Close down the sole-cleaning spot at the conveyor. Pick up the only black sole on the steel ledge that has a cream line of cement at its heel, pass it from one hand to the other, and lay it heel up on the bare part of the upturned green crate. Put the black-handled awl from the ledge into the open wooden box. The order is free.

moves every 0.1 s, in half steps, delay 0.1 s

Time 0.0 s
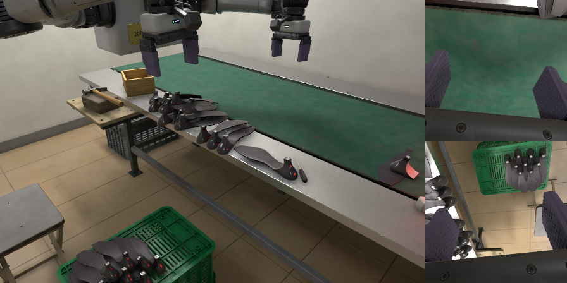C530 R475548408506600500431504428094e392519413 L556564490499600493439505579094e566535573

hold
L497506495498494501500
L491514489498484504500
L484522482495476508500
L479528478494468509500
L477530474493464507500
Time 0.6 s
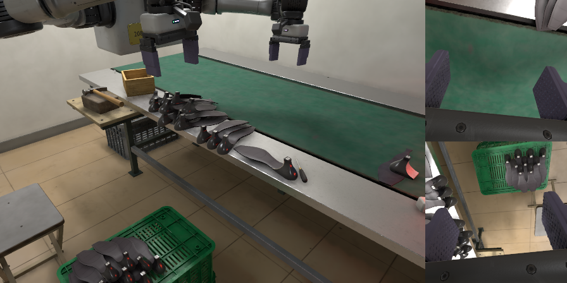C530 R475548408506600500431504428094e392519413 L554568487496599490429505570094e566537572

L477530474493464507500
L479530473491466508500
L479530473490464506500
L479530473490464506500
L479530473490464506500
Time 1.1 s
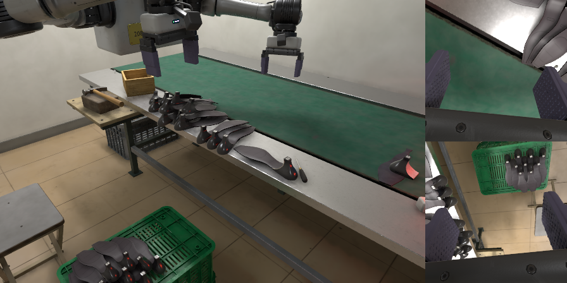C530 R475548408506600500431504428094e392519413 L548575480495598481410504543094e565543569

L480532475489466505500
L480530475489466505500
L480530475489464505500
L479530473489464502500
L481532474488464500500
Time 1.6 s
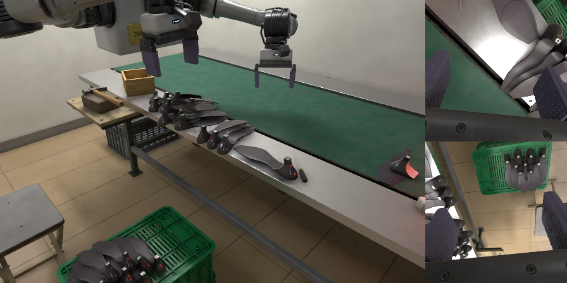C530 R475548408506600500431504428094e392519413 L542584474499595470401502511094e563550566

L481534474488464500500
L482538476488464500500
L481540474488466500500
L480542475488466500500
L482546476489464497500
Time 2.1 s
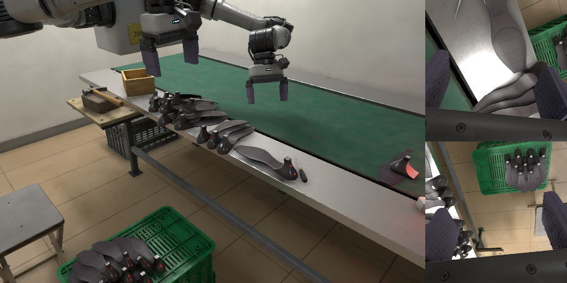C530 R475548408506600500431504428094e392519413 L537595466511591461403501475094e558559561

L482550476489464497500
L482556476489464497500
L482560476490464495500
L481560477490466495500
L485552479491470496500
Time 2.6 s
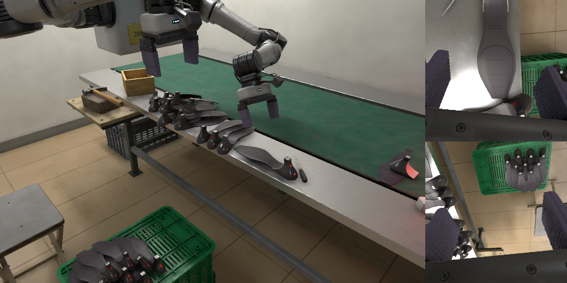C530 R475548408506600500431504428094e392519413 L532609459527587459416501445094e550571554

L488542484492476495500
L495526492495484496500
L498512497
L500502500500498500500
hold
